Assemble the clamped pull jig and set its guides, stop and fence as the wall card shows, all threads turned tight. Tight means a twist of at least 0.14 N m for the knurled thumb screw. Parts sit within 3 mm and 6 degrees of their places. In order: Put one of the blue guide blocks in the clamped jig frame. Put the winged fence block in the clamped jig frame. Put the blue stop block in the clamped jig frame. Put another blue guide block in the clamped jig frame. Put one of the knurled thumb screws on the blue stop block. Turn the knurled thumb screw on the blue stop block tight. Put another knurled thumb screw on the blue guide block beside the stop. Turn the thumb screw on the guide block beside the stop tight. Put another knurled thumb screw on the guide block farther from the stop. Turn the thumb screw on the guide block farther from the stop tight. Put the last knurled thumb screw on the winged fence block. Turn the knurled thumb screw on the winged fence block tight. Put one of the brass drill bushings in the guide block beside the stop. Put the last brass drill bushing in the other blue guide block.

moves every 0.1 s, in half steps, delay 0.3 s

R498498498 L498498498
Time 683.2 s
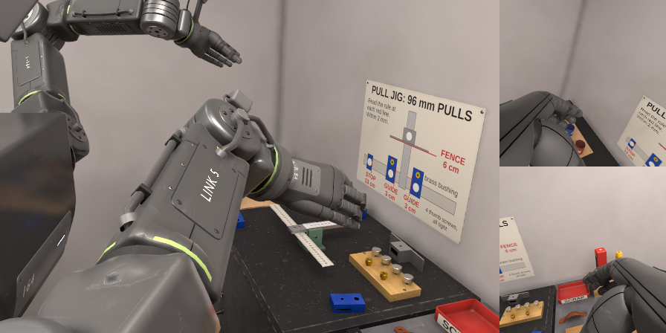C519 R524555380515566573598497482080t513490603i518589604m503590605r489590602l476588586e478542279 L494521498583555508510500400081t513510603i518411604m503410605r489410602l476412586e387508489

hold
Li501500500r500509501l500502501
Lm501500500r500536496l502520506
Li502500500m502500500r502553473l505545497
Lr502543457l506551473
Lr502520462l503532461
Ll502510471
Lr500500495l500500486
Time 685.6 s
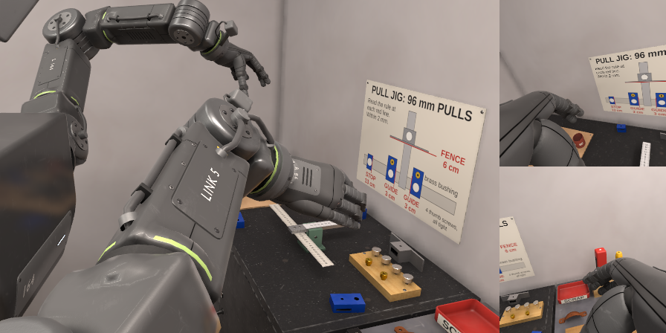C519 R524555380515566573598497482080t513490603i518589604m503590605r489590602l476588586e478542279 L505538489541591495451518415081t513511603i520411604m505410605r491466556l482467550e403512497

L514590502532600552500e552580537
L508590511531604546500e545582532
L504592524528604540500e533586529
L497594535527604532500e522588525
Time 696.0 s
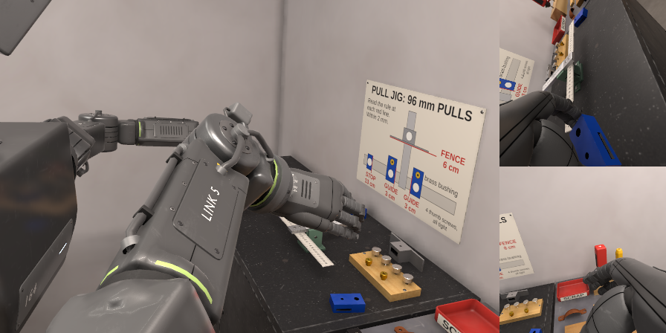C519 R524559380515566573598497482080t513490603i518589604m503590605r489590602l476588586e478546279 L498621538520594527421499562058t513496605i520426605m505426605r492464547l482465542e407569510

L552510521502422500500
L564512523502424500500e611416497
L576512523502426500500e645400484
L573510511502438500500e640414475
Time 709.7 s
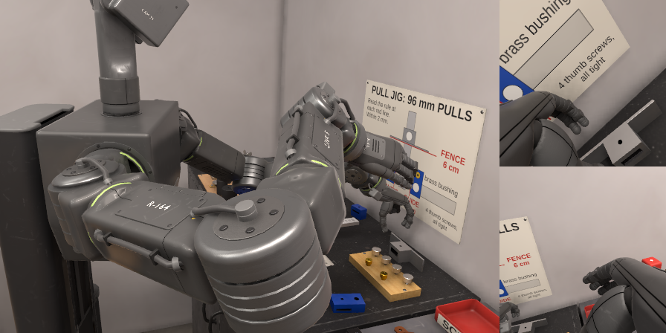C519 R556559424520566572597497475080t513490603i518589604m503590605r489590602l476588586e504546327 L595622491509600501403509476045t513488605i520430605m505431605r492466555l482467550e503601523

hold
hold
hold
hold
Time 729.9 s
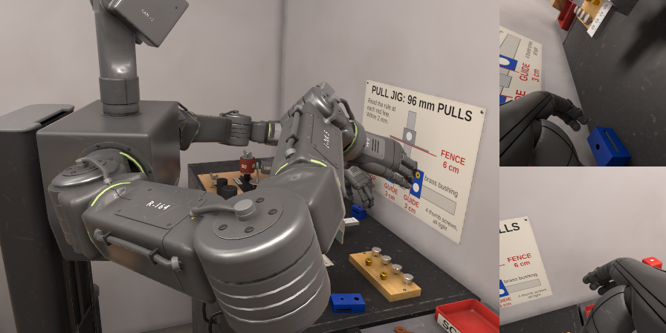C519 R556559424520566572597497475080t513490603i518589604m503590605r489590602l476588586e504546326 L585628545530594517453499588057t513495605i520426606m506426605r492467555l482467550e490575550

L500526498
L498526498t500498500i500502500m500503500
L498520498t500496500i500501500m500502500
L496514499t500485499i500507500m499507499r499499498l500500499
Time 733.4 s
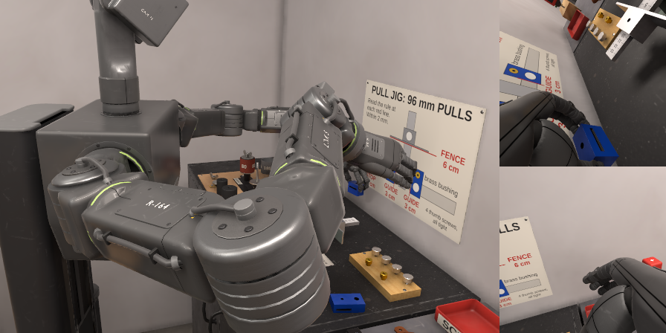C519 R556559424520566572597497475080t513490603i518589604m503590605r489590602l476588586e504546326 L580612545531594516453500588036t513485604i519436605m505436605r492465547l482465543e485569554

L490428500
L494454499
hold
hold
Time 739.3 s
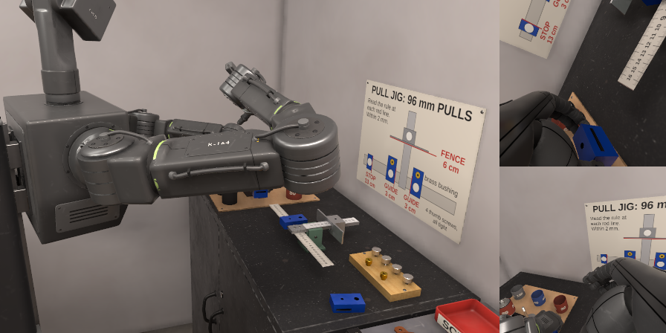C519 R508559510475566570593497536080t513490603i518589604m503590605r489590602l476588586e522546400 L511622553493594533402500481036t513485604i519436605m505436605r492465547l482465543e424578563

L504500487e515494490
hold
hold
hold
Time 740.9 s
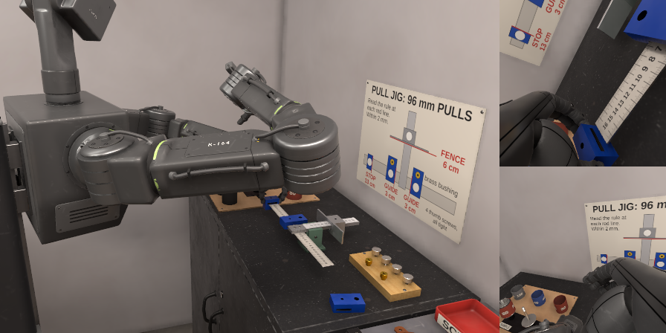C519 R508559510475566570593497536080t513490603i518589604m503590605r489590602l476588586e522546400 L519625541490594532404500471036t513485604i519436605m505436605r492465547l482465543e434574557

L500498490e513480494
L500498488e511482494
L502498488500500500500e513482492
L502498488e513484492
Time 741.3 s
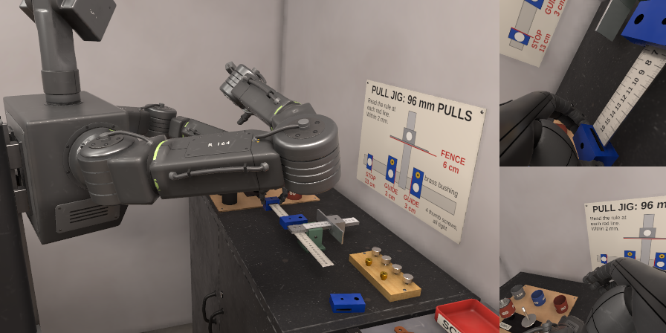C519 R508559510475566570593497536080t513490603i518589604m503590605r489590602l476588586e522546400 L519626540491594533404501471036t513485604i519436605m505436605r492465547l482465543e435572556

L500498490
hold
hold
hold
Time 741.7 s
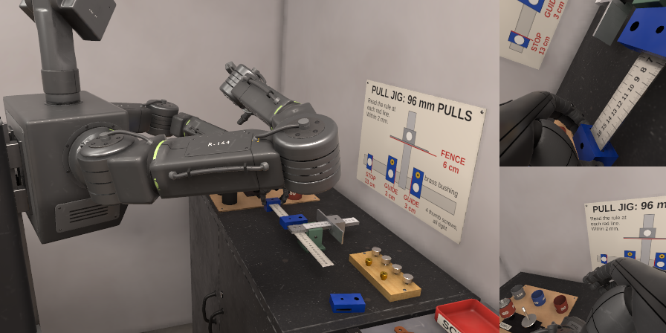C519 R508559510475566570593497536080t513490603i518589604m503590605r489590602l476588586e522546400 L520626538491594533404501471036t513485604i519436605m505436605r492465547l482465543e437569556

L500498490
L505498479e514488488
L509498466e527478478
L512498458e530472473
L510498460e530474473
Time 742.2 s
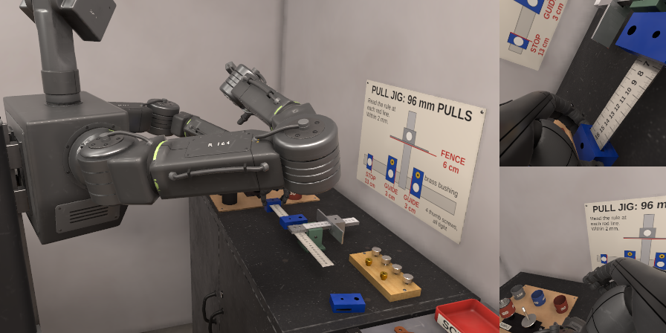C519 R508559510475566570593497536080t513490603i518589604m503590605r489590602l476588586e522546400 L520626537491594533404501472036t513485604i519436605m505436605r492465547l482465543e438568555

L508498471e523478478
L504498483e514488486
Le507492493
hold
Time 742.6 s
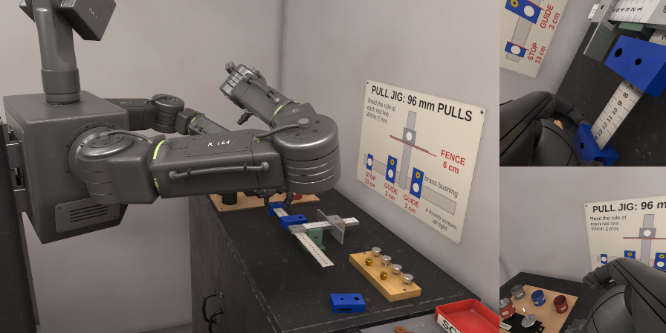C519 R508559509475566570593497536080t513490603i518589604m503590605r489590602l476588586e522546400 L522626531491594533404501471036t513485604i519436605m505436605r492465547l482465543e442565552

hold
hold
hold
hold
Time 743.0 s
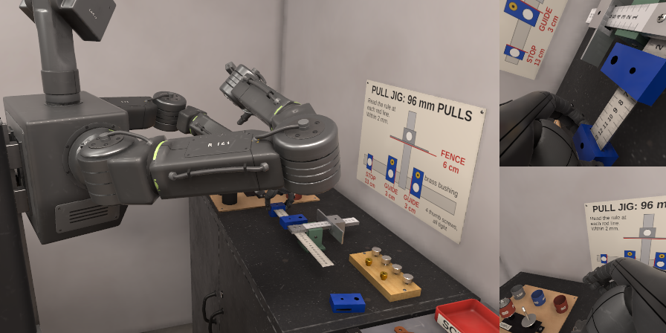C519 R508559510475566570593497536080t513490603i518589604m503590605r489590602l476588586e522546400 L523625529491594533404501471036t513485604i519436605m505436605r492465547l482465543e443563550

Ri501500500r500493501l500499501
Rm501500500r500468497l501483506
Ri502500500m502500500r501447475l505456499
Rr502455458l506448476
Rr501478462l504466460
Rl501489469
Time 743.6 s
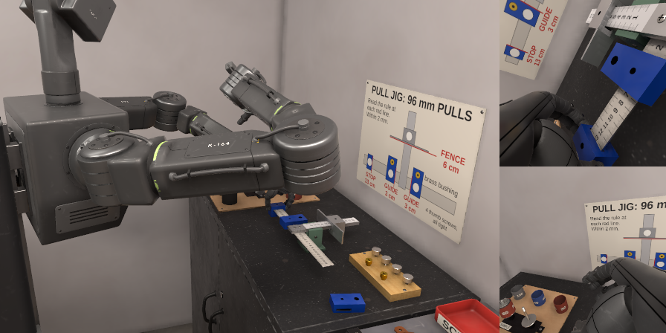C519 R508559510475566570593497536080t513490603i519589604m504590605r490568602l477577590e522546400 L523625529491594533404501471036t513485604i519436605m505436605r492465547l482465543e443563550

Rl500501486
Rr501500498l500500495
Rt500502501i500497501m500499500r500500496 Lt501483497i500508499m500509498
Rt500507502i500495502m500496501l500500498 Lt500499500i500501500m500501500
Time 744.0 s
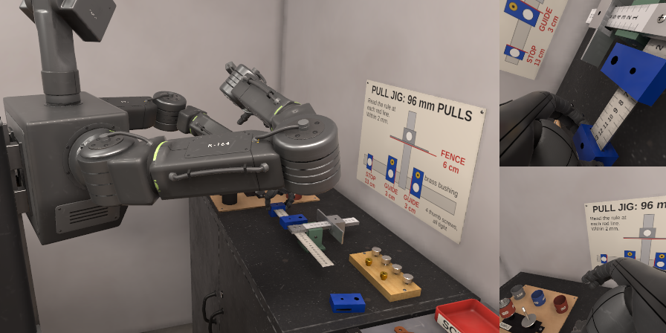C519 R508559510475566570593497536080t513489603i520589604m505590605r491533560l482533554e522546400 L523625529491594533404501471036t513485604i519436605m505436605r492465547l482465543e443563550

Rt500502501i500498501m500499500 Lt500501500i500499500m500499500
Ri500501500m500499500 Lt500501500i500498500m500498500
Rt500498499 Lt500501500i500498500m500498500
Lt500502500i500497500m500497500
Lt500509499i500492500m500492500r500501503l500501503
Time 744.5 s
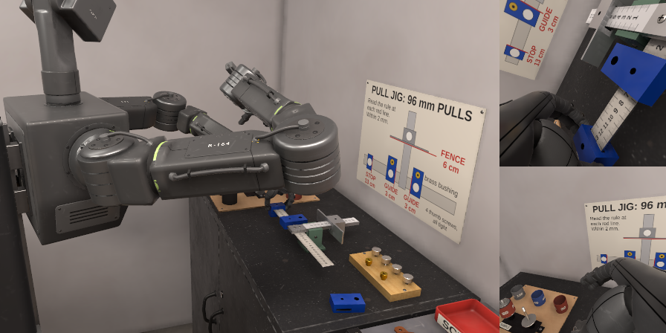C519 R508559510475566570593497536080t513493604i520585606m505587606r491533556l482533550e522546400 L523625529491594533404501471039t512487605i520435605m505435606r492465547l482465543e444563550

Lt500507500i500494500m500494500
Lt500504500i500497500m500497500r500502504l501501505
Lr500500505l500500503
L496492501t500499500r500500504l500500502
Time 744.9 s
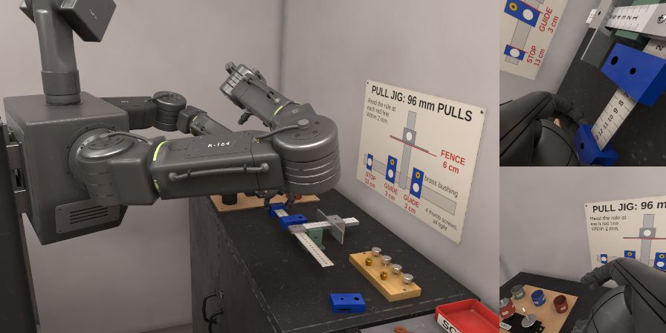C519 R508559510475566570593497536080t513492604i520587605m505587606r491533556l482533550e522546400 L523625529491594533404501472047t512490605i520431605m505431606r492465548l482465543e444563550

L496478501l500500501
L492462503500500498500t500499500r500500502l501501502e495474507
Re500498502 L485450510499500494500e486458516
L466446529496502486500l500500501e456450543
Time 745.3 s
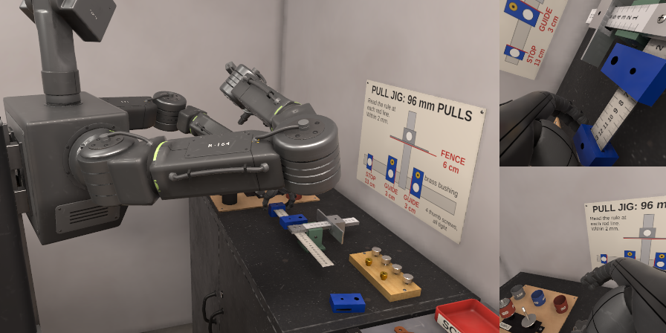C519 R508559510475566570593497536080t513492604i520587605m505587606r491533556l482533550e522546400 L523625529491594533404501471054t512495605i520428605m505428606r492466554l482466548e443563550

L439444554490504477500l500500501e416456573
L415446578487506468500
L397450592484506464500
L387454598484506464500
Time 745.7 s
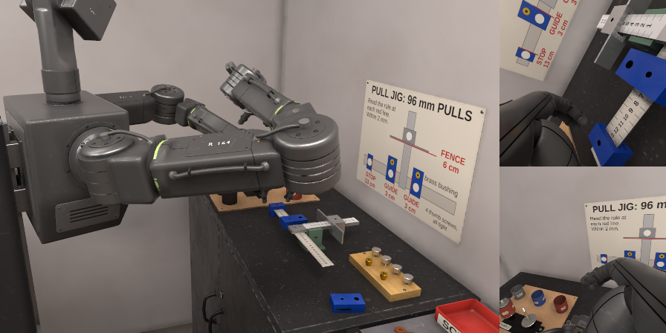C519 R508559509475566571593497536080t513492604i520587605m505587606r491533556l482533550e522546400 L521619531493594533404503472054t512494604i520428605m505428606r492466556l482467550e441557553

L386460600487506466500
L386464600490506471500
L388466602492504475500
L388466602495504481500
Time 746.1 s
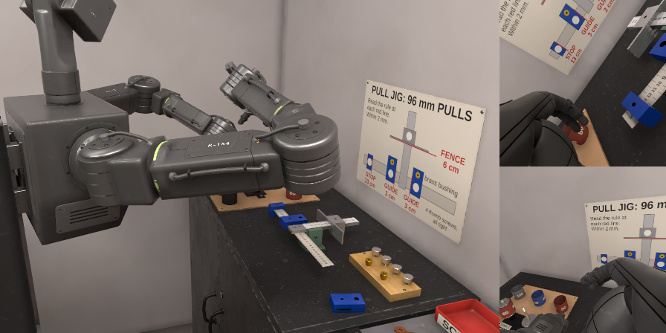C519 R508559510475566570593497536080t513492604i520587605m505587606r491533556l482533550e522546400 L508611544512596525405519474053t512494604i520428605m505428606r492466556l482467550e419554568

L388468602498502486500
L390470600
L392470599502500500500e365494476
L392470599505498505500e382494469
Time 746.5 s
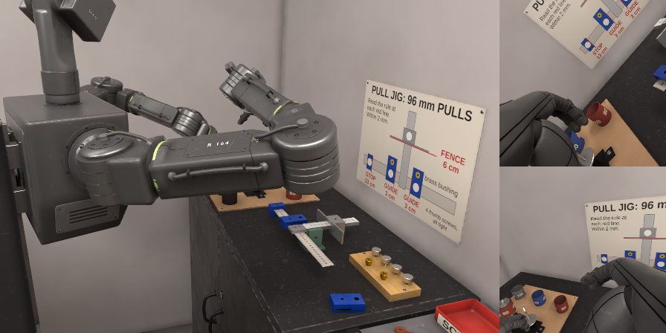C519 R508559510475566570593497536080t513492604i520587605m505587606r491533556l482533550e522546400 L491605560527594519408531475053t512494604i520428605m505428606r492466556l482467550e389557576

L394472599507498509500
L393476597510498513500
L397484594513498516500
L411492582512498514500
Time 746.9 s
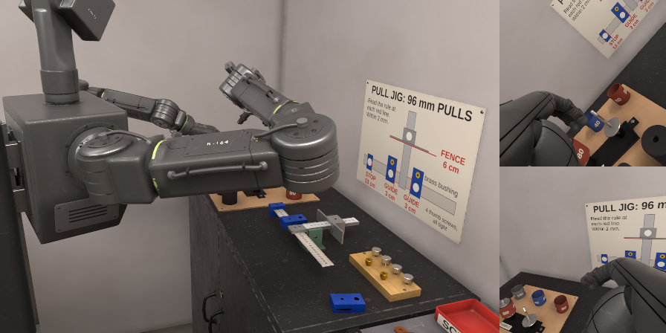C519 R508558510475566570593497536080t513492604i520587605m505587606r491533556l482533550e522546400 L473600577529593520409534476053t512494604i520428605m505428606r492466556l482467550e365556573

L434504560510498513500
L459510537
L478512517
R501496496 L489510508
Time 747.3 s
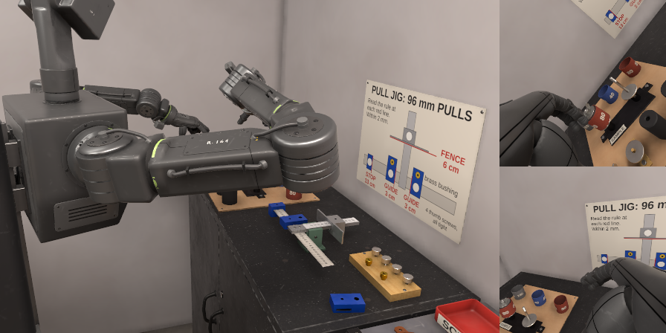C519 R508559510475566570593497536080t513492604i520587605m505587606r491533556l482533550e522546400 L457598592522594526407529477053t512494604i520428605m505428606r492466556l482467550e351557567

R501492494
R502490490495502497500
R507490481489504494500
R519502463480508489500t500502501i500499500m500498500
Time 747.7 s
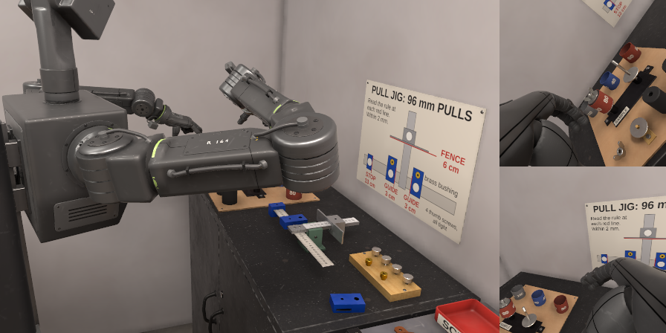C519 R508559510475566570593497536080t513492604i520587605m505587606r491533556l482533550e522546400 L452599598519594528406526477053t512494604i520428605m505428606r492466556l482467550e348558566

R533520438467512483500
R546540416460516476500i500499500e483472456
R554554401456518474500e476462445
R555564397456518474500e470454438
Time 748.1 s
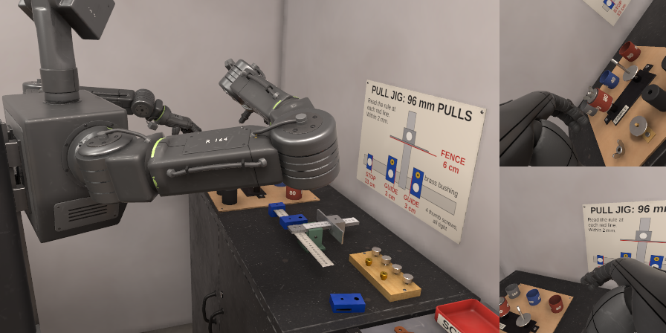C519 R509558508478570568594496535080t513492604i520586605m505587605r491533556l482533550e522544400 L451600598519594528406526477053t512494604i520428605m505428606r492466556l482467550e348558566

R557570394458518476500e469460440
R557574396462518477500e469468444
R557574396464518479500e472480446
R557576398469518482500e478502447
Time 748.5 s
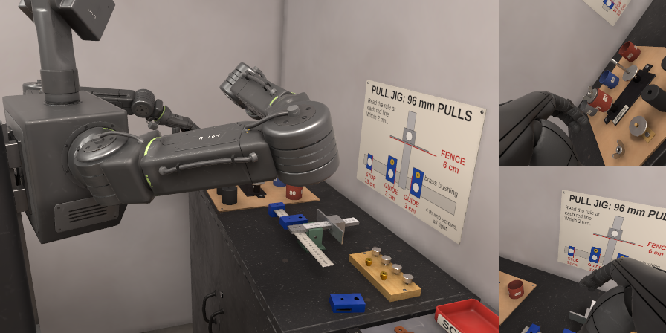C519 R516564496491584554595492528077t513493604i519581607m505586605r491533556l482533550e519539391 L451600598519594528406526477053t512494605i520428605m505428606r492466556l482467550e348559566

R557576398472516486500e482524446
R557578398474516490500e483542444
R557580398476516491500
R557580398481516493500
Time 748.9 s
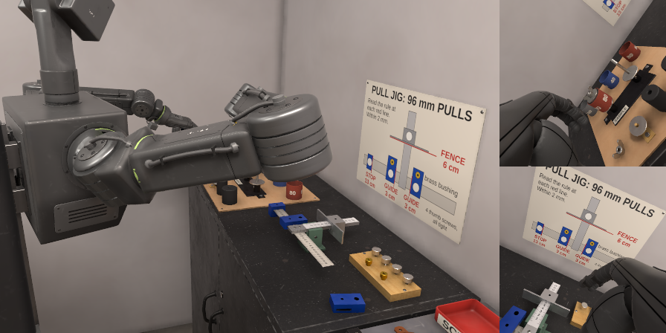C519 R527578477508594534597484521077t513493604i519581607m505586605r491533556l482533550e514536382 L451600598519594528406526477053t512494604i520428605m505428606r492466556l482467550e348559566

R557582398483514494500
R558582400483514496500
R556586403484514498500
R551584411486514498500
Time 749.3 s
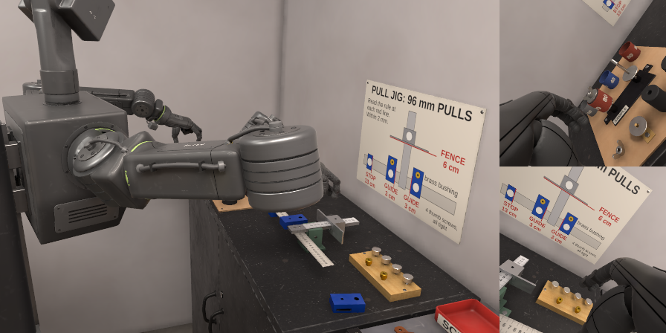C519 R537591460515597520597482515077t513494604i519581607m505586605r491533556l482533550e511544372 L451600598519594528406526477053t512494604i520428605m505428606r492466556l482467550e348559566

R543580425486512498500e481542470
R530568445490510498500
R517550465491506497500
R507530481496504499500
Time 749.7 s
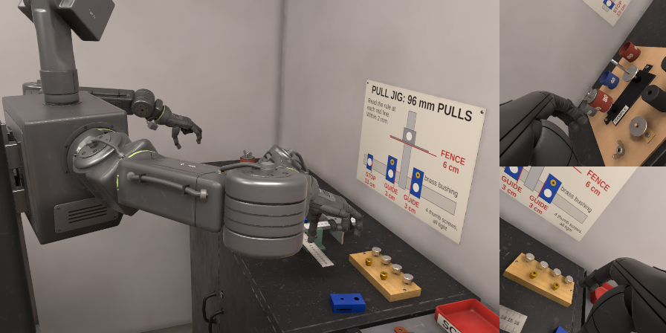C519 R546604445517598511598482509077t513494604i519581607m505586605r491533556l482533550e506553363 L451600598519594528406526477053t512494604i520428605m505428606r492466556l482467550e348559566

R501514492
hold
hold
hold
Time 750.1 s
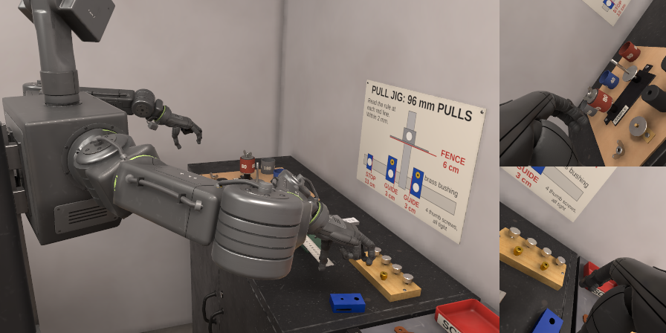C519 R550614437519598505598481506077t513494604i519581607m505586605r491533556l482533550e504557361 L451600598519594528406526477053t512494604i520428605m505428606r492466556l482467550e348559566

hold
hold
L499498496
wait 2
R498498498
hold
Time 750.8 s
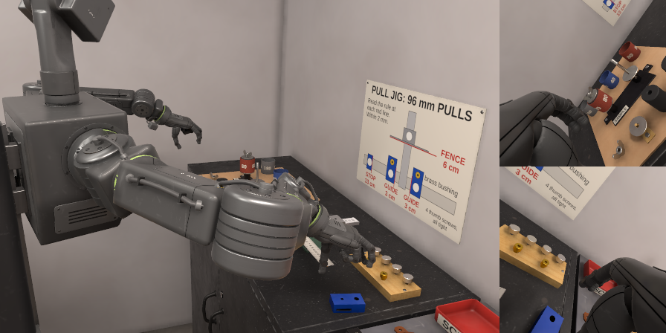C519 R550615437519598504598481505077t513494604i519581607m505586605r491533556l482533550e504557361 L451600598519594528406526477053t512494604i520428605m505428606r492466556l482467550e348559566

hold
R500494498
R500492498
R500492498500500502500
R500494498
hold
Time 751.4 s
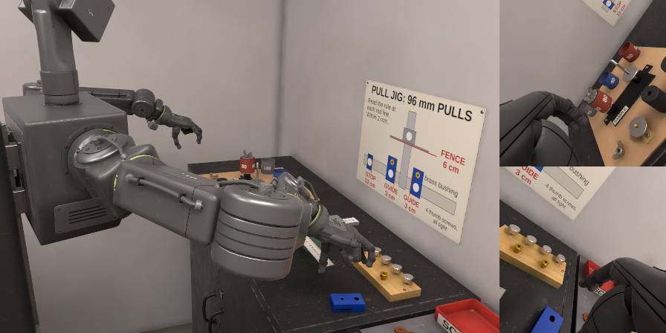C519 R550614437519598504598481505077t513494604i519581607m505586605r491533556l482533550e504557361 L452600597519594528406526477053t512494604i520428605m505428606r492466556l482467550e348559566

R500502500498500502500
R506522499498500510500
R510546500494502517500
R516570500494502525500
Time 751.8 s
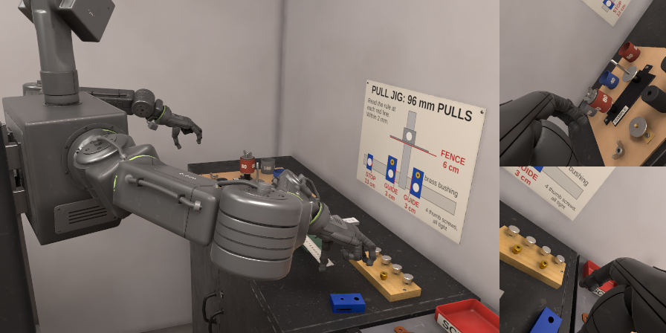C519 R551613437518598505598482505077t513494604i519581607m505586605r491533556l482533550e504557361 L452600597519594528406526477053t512494604i520428605m505428606r492466556l482467550e348559566

R518584499494502525500
R514576498495500521500
R508556499498500514500e515512520 Le502498500
R502530498
